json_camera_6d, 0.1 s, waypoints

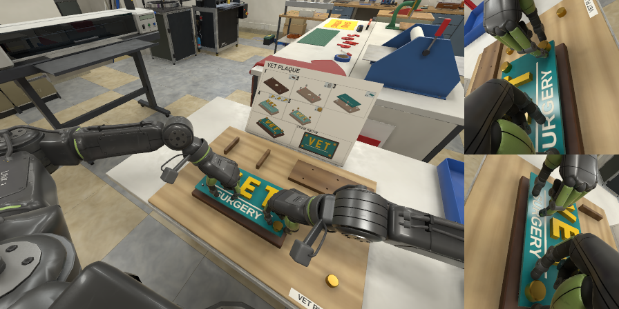R 115 176 474, 0 71 71, -60 -56 56, 14, tips 7 26 124, 24 65 126, 6 44 69, -10 42 62, -21 41 56. L -21 116 538, 1 71 71, -97 -15 16, 19, tips 15 -23 124, 15 -71 125, 6 -43 74, -10 -40 66, -21 -39 59. Base. Camera 530, 0 -72 -70
{"right": {"position": [0.115, 0.176, 0.474], "rotation": [-0.797, 0.425, -0.429, -0.604, -0.563, 0.564], "gripper": 0.014, "thumb": [0.007, 0.026, 0.124], "index": [0.024, 0.065, 0.126], "middle": [0.006, 0.044, 0.069], "ring": [-0.010, 0.042, 0.062], "little": [-0.021, 0.041, 0.056]}, "left": {"position": [-0.021, 0.116, 0.538], "rotation": [-0.223, 0.689, -0.690, -0.975, -0.152, 0.164], "gripper": 0.019, "thumb": [0.015, -0.023, 0.124], "index": [0.015, -0.071, 0.125], "middle": [0.006, -0.043, 0.074], "ring": [-0.010, -0.040, 0.066], "little": [-0.021, -0.039, 0.059]}, "base": [0.000, 0.000, 0.000]}

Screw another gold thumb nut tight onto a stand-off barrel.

{"right": {"position": [0.114, 0.175, 0.474], "rotation": [-0.797, 0.425, -0.429, -0.604, -0.562, 0.565], "gripper": 0.000, "thumb": [0.003, 0.037, 0.123], "index": [0.027, 0.054, 0.124], "middle": [0.006, 0.044, 0.068], "ring": [-0.010, 0.042, 0.062], "little": [-0.021, 0.041, 0.055]}, "left": {"position": [-0.024, 0.125, 0.548], "rotation": [-0.220, 0.681, -0.698, -0.975, -0.159, 0.152], "gripper": 0.032, "thumb": [0.014, -0.013, 0.125], "index": [0.014, -0.079, 0.126], "middle": [0.006, -0.043, 0.075], "ring": [-0.010, -0.040, 0.066], "little": [-0.021, -0.039, 0.059]}, "base": [0.000, 0.000, 0.001]}
